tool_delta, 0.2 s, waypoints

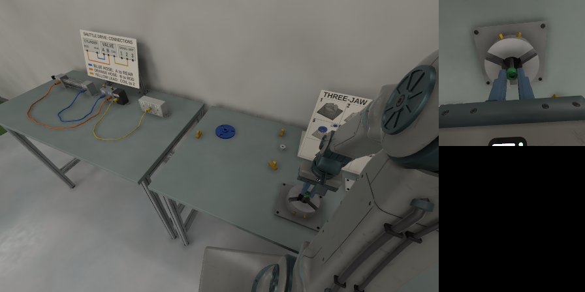R 298 571 323, 0 100 0, -92 0 40, 16. Base. Camera 675, 0 73 68, 100 0 0

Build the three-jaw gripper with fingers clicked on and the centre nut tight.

R500500516500500500484 B500500500
